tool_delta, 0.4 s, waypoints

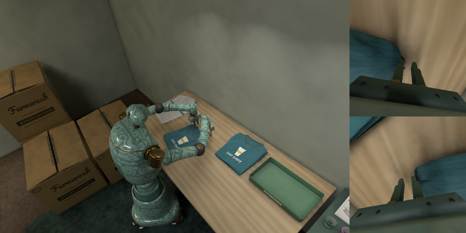R 96 1385 1226, 11 99 6, -89 13 -45, 20. L 0 1385 1395, 10 99 6, 89 -12 45, 20. Base. Camera 1428, -10 67 74, 99 14 0

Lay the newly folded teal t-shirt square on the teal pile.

R499494466500500500500 L500506466500500500500 B500500500
